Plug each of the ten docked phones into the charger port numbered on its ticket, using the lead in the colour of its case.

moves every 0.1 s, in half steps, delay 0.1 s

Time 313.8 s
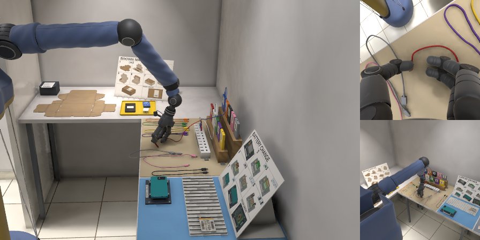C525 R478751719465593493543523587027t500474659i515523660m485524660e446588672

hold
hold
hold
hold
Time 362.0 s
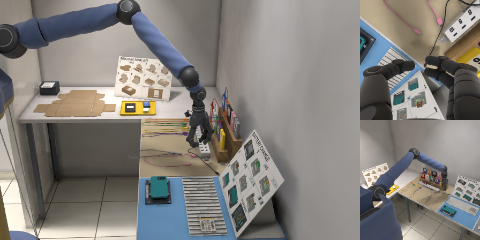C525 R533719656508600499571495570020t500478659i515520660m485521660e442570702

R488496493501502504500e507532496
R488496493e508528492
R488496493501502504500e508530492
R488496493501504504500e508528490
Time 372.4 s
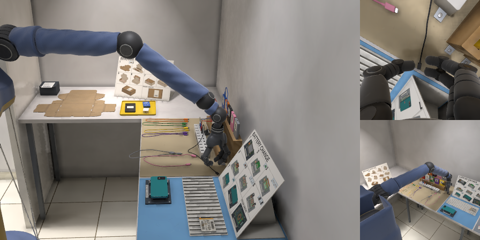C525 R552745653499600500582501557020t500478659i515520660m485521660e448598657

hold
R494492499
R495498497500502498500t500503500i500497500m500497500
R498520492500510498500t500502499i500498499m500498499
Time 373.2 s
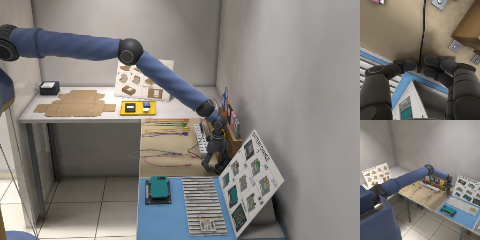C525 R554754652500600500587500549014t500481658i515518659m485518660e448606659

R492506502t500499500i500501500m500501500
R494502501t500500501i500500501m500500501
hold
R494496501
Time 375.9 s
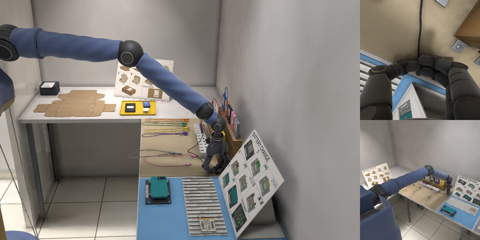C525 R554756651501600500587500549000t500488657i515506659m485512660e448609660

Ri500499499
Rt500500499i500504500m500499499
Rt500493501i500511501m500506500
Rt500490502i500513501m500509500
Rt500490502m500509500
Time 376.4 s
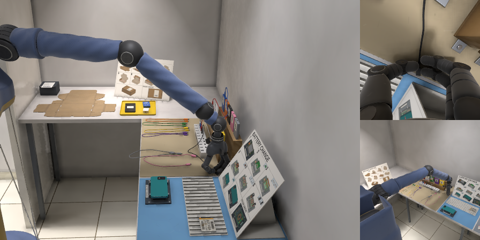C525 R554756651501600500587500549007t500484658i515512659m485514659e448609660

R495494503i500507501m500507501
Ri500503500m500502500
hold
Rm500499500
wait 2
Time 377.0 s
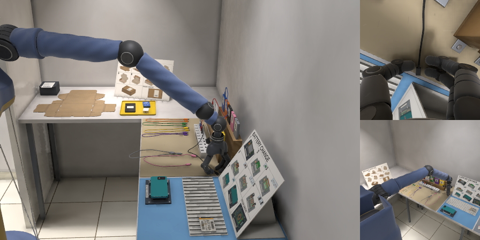C525 R554756651500600500587500549021t500477658i515521660m485521660e448609660

hold
R494490501
R494480501502502500500
R493470506t500501500
R492464516500502500500
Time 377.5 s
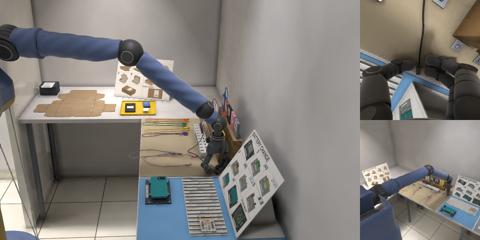C525 R554754651500600500587499549022t500476659i515521660m485521660e448607659

R489470523
R491482514500502500500
hold
hold
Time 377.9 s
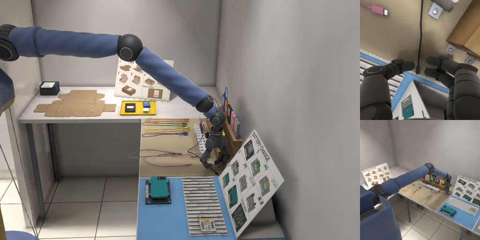C525 R552749655501600500588499548021t500477659i515521660m485521660e448602658

hold
hold
hold
R494494501
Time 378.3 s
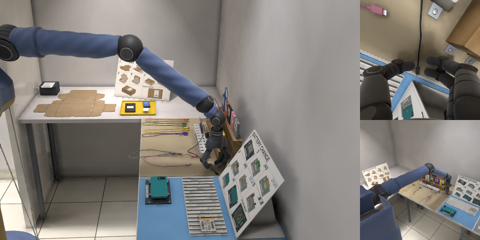C525 R553750655500600500588500548021t500478659i515521660m485521660e448602658

R495494503
hold
hold
R498496499t500503500i500498500m500498500
R501504485t500501499i500499500m500499500
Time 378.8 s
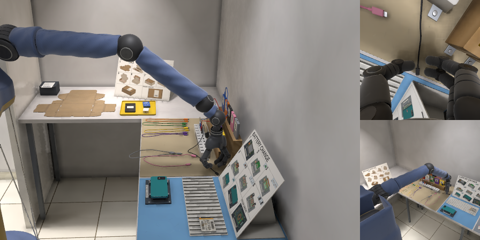C525 R552749655500600500588500548021t500478659i515521660m485521660e448602658

R506516472500500502500t500501500m500499500
R503520477t500501499i500499500m500499500
R498516492t500501500
R494510501
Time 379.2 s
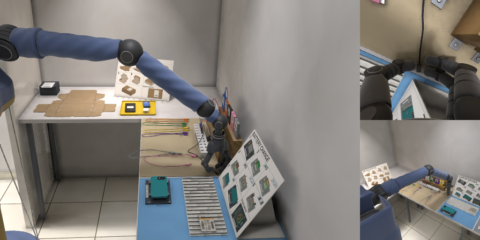C525 R554752651499600500588501548018t500479658i515520660m485520660e448608660

R493506504i500499500m500499500
R491502504t500501500
Rt500503498i500497499m500498499
Rt500505498i500496499m500496499
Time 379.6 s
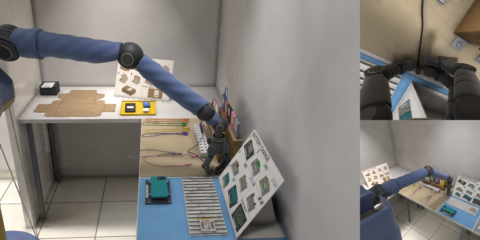C525 R555756651499600500588500548016t500480658i515519659m485518659e448611661

R491500504i500496499m500496499
Rt500503499m500497500
Rt500501500
Rt500497502i500502502m500501502
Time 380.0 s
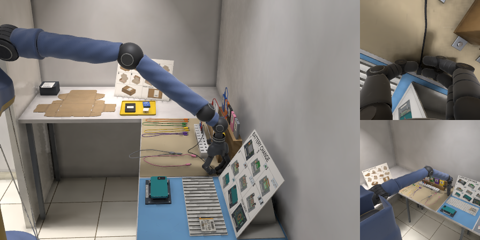C525 R555756651499600501588500548007t500485656i515515658m485515658e448612661

R489496507500506500500
R492492510498516499500t500498502
R493492512498520499500t500498502m500502502
R494498508i500502501m500502501
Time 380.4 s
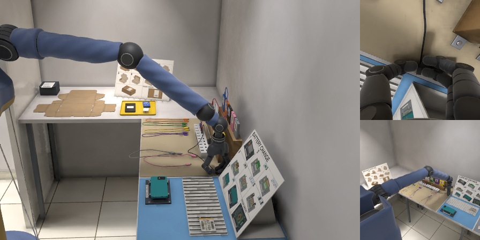C525 R555756651500600500590500543010t500483657i515515659m485515659e448611661

R495500503500504500500
R493498504
R493496506
hold
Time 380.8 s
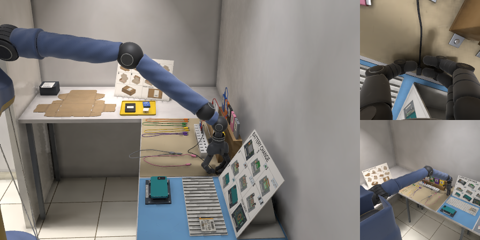C525 R555756651500600500592500538011t500483658i515516659m485516659e448611661

hold
Rt500501501i500500501m500499501
Rt500502499i500498500m500498500
R493496504t500504498i500497499m500496499
Rt500505497i500496498m500496498
R491494504t500504498m500496499
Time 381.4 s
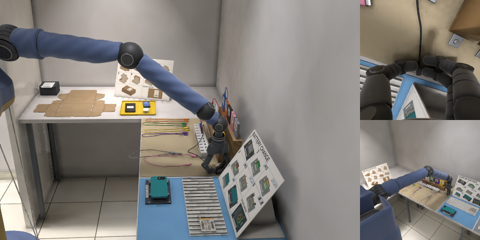C525 R555756652500600500592500538009t500484658i515515659m485515659e448611661

Rt500502500i500499500m500498500
Rt500500501i500500501m500500501
hold
Rm500499500
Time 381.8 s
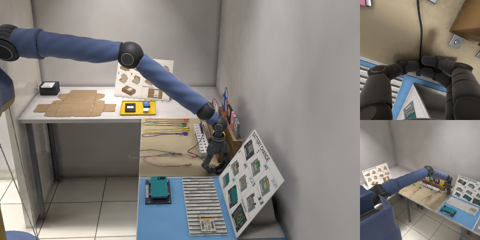C525 R554756652500600500592500538003t500487656i515512658m485513659e448610661

R495494503i500499500
Rt500501500
Rm500498500
Rt500502500i500499500
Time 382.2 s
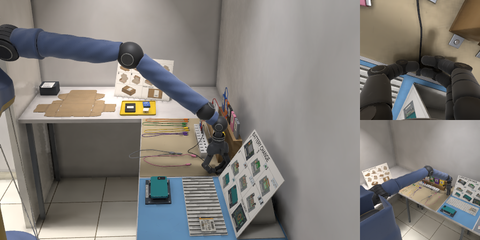C525 R555756652500600500592500538003t500487657i515512659m485513659e448611661

Rt500503500i500498500m500497500
Rt500503499m500497499
Rt500504498i500497499m500496498
Rt500504498m500495498
Rt500505498i500498499
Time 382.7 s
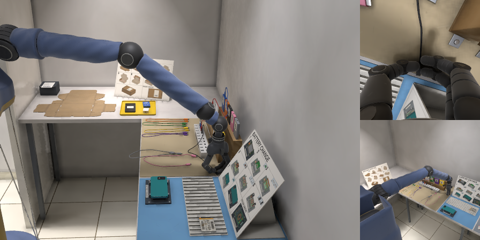C525 R555756652500600500592500538001t500488657i515510658m485512659e448611661

Ri500498499m500494498
Rt500506497i500498499
Rt500506497i500497499m500493497
hold
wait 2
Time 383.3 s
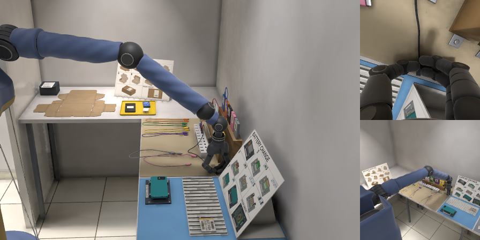C525 R555756652500600500592500538000t500488657i515507658m485512659e448611661

R495482503
R495470503
R494454501500494498500t500505498i500499500m500493498
R494442501500486498500t500503499i500501501m500495499
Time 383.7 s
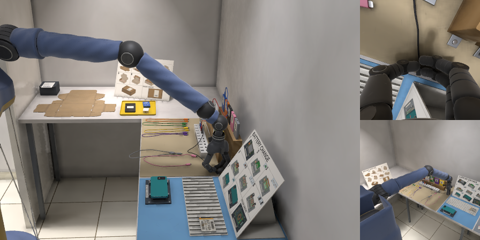C525 R555754652500600500592500538000t500489658i515507658m485512659e448608660

R491434504501464496500
R488434509501440494500t500504498m500495498
R485434514500426492500
R479436522498418490500i500499500
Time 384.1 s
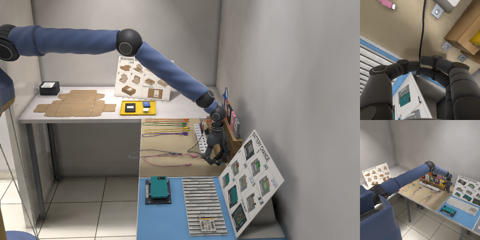C525 R554741653504600500578497562000t500488658i515508659m485512660e447593655

R475440531497412488500t500505497m500494497
R470446536495412487500t500506497i500498499
R468452539494412485500t500506496i500497498m500493497
R468454539492412483500t500507496m500492497
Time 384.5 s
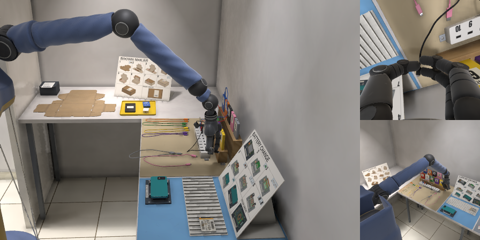C525 R549729659512599502524495597000t500489659i515508659m485512660e444572655

R468456537489412482500
R470456536487412481500
R470456536485414479500i500497499
R470456536482414478500e488456550
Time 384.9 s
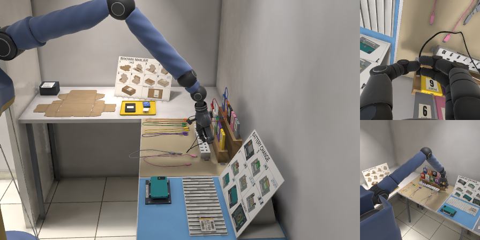C525 R542720668523597506458505591000t500489659i515507658m485512661e439556661

R468456537480416476500
R468458537475418473500
R468456539474418469500
R468456537472420468500
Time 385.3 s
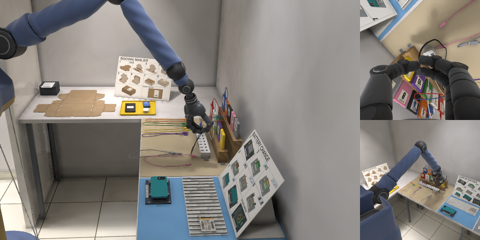C525 R537712675535593509419525553000t500489659i515506659m485512661e434542673

R470456538467422467500
R478456544464426463500e488484569
R491458549462430462500e493496572
R505462552459432458500
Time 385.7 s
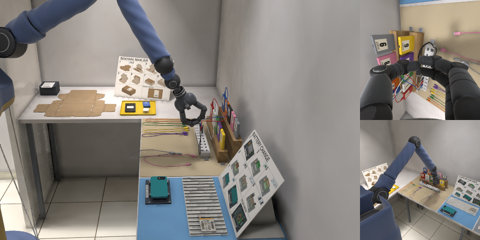C525 R531701685553584514418555484000t500489659i515506659m485512661e429533687

R520468555456436455500
R532476556453440452500
R545478557450444446500e518552566
R550478560447450443500e520564567
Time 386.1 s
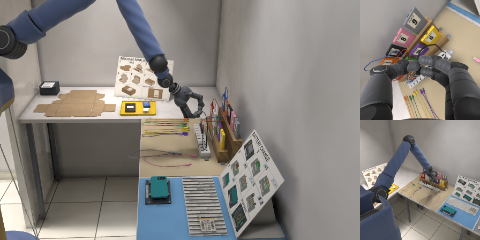C525 R536694698571568519459561432000t500489659i515506659m485512661e427534702

R553478565447458441500e521572563
R556476569448464439500e526576539
R563476571449472436500e536580504
R572476577451478434500e542592494
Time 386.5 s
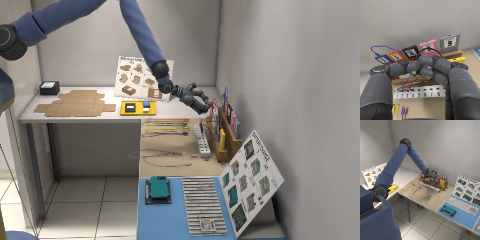C525 R548689713588542523509534406000t500489659i515506659m485512661e430546716

R581480573459486440500e547600472
R590492556473494455500e545600458
R585500535485498473500e539596466
R568502516
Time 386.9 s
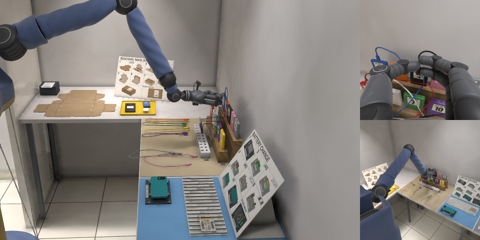C525 R566686729596511526527496404000t500489659i515506659m485512661e438563713

R543502506
R516498500
R501494498502500500500
Rt500505498i500500499m500494498
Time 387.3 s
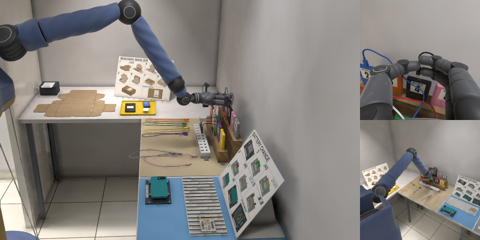C525 R576687732596506526527492404000t500489659i515506659m485512661e441571710

Rt500504498i500501500m500495498
hold
R498498499
R500498498
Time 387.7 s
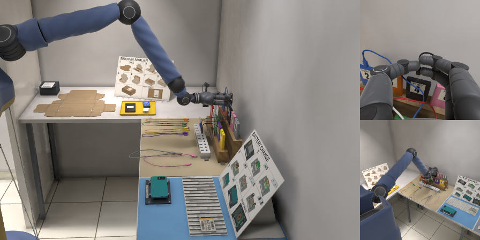C525 R576687732596506526527493404000t500489659i515507659m485512661e441572710

R499498496
hold
hold
R503502497501508504500
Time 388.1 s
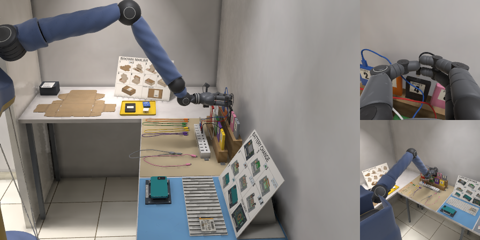C525 R577687732596506526527493404000t500489659i515507659m485512661e441572710

R507506496501514506500
R505502495i500499500m500494497
hold
hold
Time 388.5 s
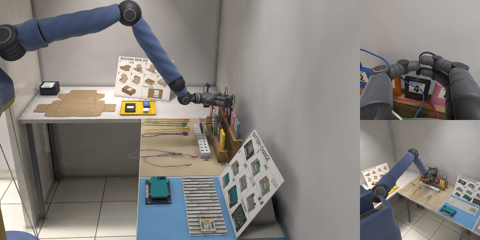C525 R578689731598508520521494402000t500489659i515507659m485512661e442572705

R496494501
hold
hold
R497494497
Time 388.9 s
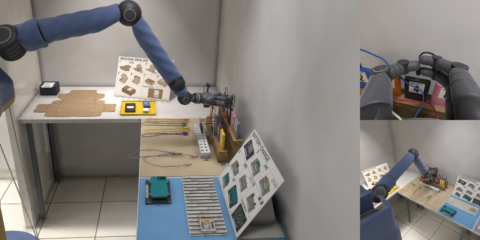C525 R578689731598508520521494402000t500489659i515507659m485512661e442572705

hold
hold
hold
R496498499502502500500
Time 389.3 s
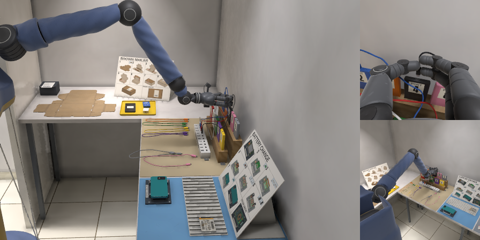C525 R578688731598508520521494402000t500489659i515507659m485512661e442572705

R494502499502506500500
R493504498500508500500
R496504499
R496504499
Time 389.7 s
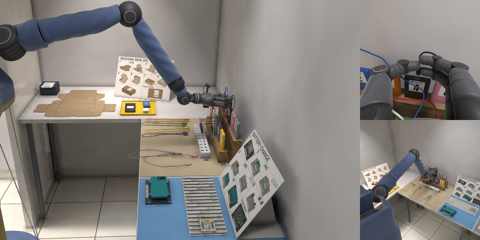C525 R578690731598508517517495402000t500489659i515507659m485512661e443573702

R498504499
R498504499
R498504499
R496504499
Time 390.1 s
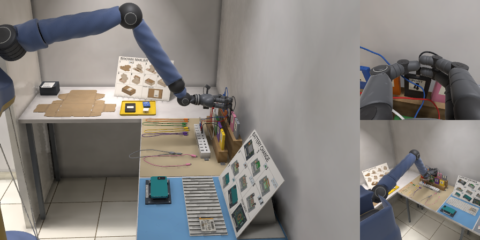C525 R578691731598508516517494402000t500489659i515507659m485512661e443575702

R495508497t500505497
R495512497t500506496i500498499m500493497
R495516497500500500500
R497520497t500507495i500497498m500492496
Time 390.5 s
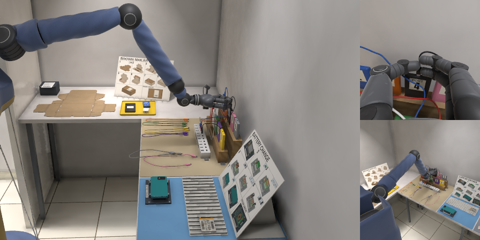C525 R578692731598508516517495402000t500489659i515507659m485512661e444576701

R499496496t500508495i500497498m500490495
Rm500490495
hold
hold
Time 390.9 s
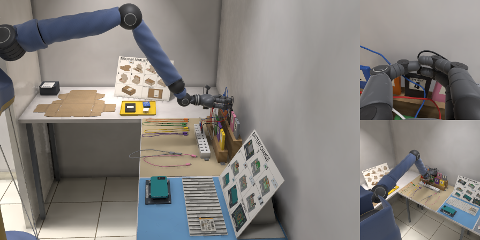C525 R578692731598508516517495402000t500489659i515505658m485513662e444576701

hold
hold
R495490497
R496484499t500506496i500499500m500492496
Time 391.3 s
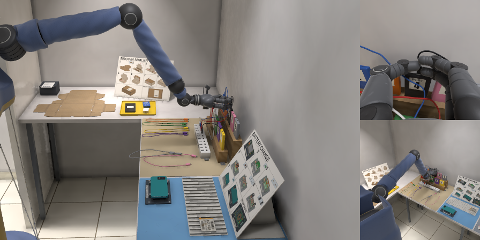C525 R578692731598508516517495402000t500489659i515505658m485512662e444575702

R496480499t500504497i500501501m500494497
R496480499
hold
R498492499
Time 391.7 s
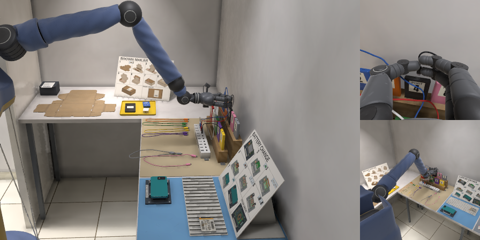C525 R578689731598508517517495402000t500489659i515506659m485512661e443573702

hold
hold
hold
R498498499501500506500
R500502500501498512500
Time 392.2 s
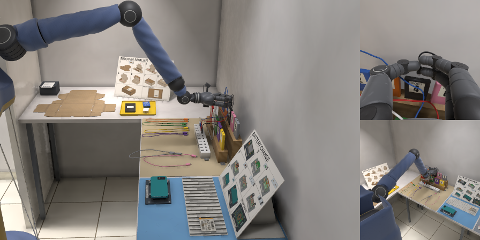C525 R578689731598508516517495402000t500489659i515506659m485512661e443572702

R500504502499498515500
R500504500499498513500m500493497
R500504498500500508500m500494497
R498506499
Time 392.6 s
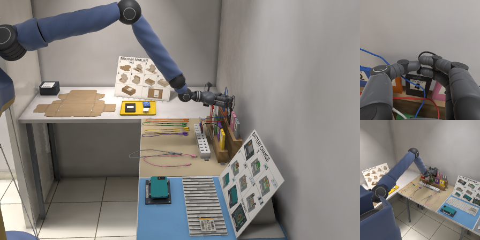C525 R579691731597517518518496402000t500489659i515507659m485512661e442570703

R498504499
R500504498
R497506497t500505497m500493497
R495510497t500506496i500499499
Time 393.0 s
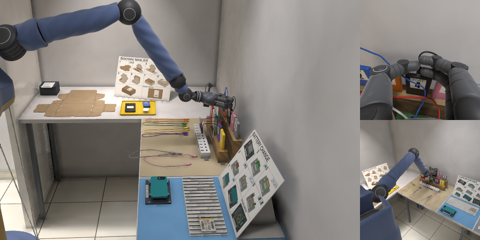C525 R579692732597518517518496402000t500488659i515507659m485512661e442571703

R495514497t500507496i500498499m500492496
R497516497
R497520497t500508495i500497498m500491495
R497518497m500490495
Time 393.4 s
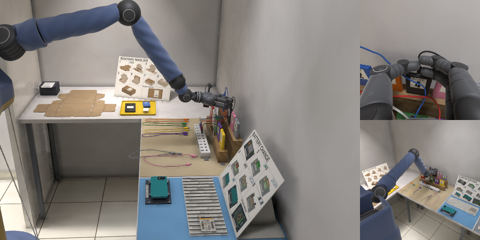C525 R579693732597518517518496402000t500489659i515506659m485513661e443572702

R495516495
R497496497i500498499
hold
hold
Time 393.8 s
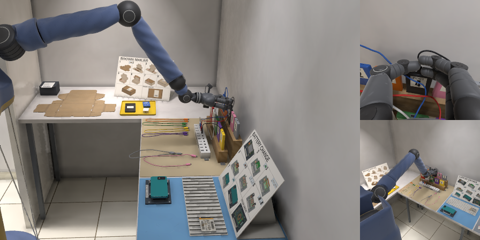C525 R579693732597518517518496402000t500489659i515505658m485513661e443572702

hold
hold
hold
R497494497
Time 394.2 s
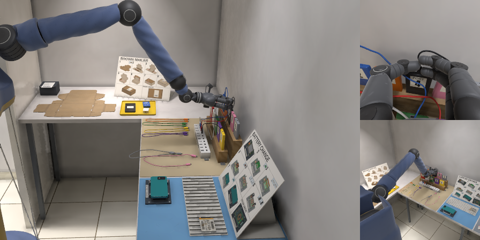C525 R579693732597518517518496402000t500489659i515506658m485513661e443572703

hold
hold
hold
Rm500491495
Rt500502497i500503500m500496497
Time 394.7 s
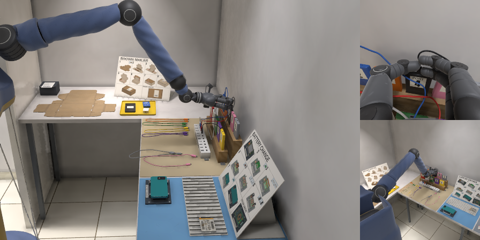C525 R579693731597518517518496402000t500489659i515506658m485513661e442571703

Rt500494498i500511501m500503498
Rt500489500i500514502m500508499
Rt500489501m500509500
Rt500494501i500506501
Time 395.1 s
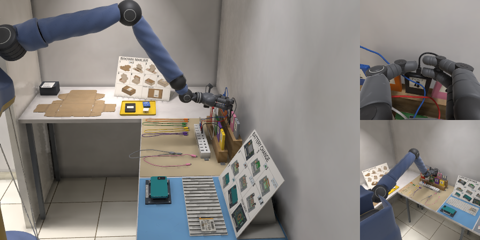C525 R579693731597518517518496402013t500481658i515517660m485517660e442571703

Rm500502500
R496496499
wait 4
R491496498
R476496495
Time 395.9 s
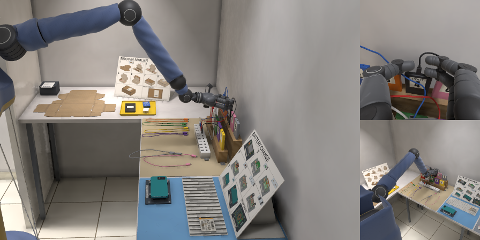C525 R579693731597518517518496402021t500477659i515520660m485521660e442571703

R459494493
R444492491
R429492488505500503500e492478508
R421490486519504512500e488464503
